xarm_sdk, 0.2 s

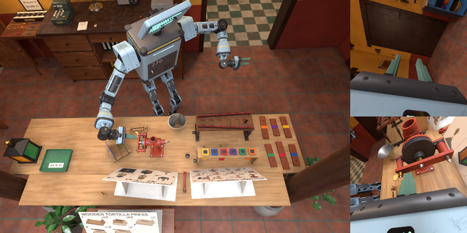R 468 -481 175, 36 75 -56, 81 -54 -21, 0. L 402 645 181, 48 88 2, 0 3 -100, 42. Base. Camera 1166 -529 1454, -45 25 -86, 56 83 -5
right.set_servo_cartesian([467.7, -480.9, 175.2, -159.6, -53.4, 39.5])
right.set_gripper_position(0)
left.set_servo_cartesian([401.6, 644.5, 181.2, -88.7, 0.8, -28.5])
left.set_gripper_position(321)
base.move(0.0, 0.0, 0.0)

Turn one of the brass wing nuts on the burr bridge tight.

right.set_servo_cartesian([458.0, -474.6, 154.0, -159.9, -53.2, 39.5])
right.set_gripper_position(1)
left.set_servo_cartesian([401.6, 644.4, 181.2, -88.7, 0.8, -28.5])
base.move(-0.1, 0.1, 0.0)
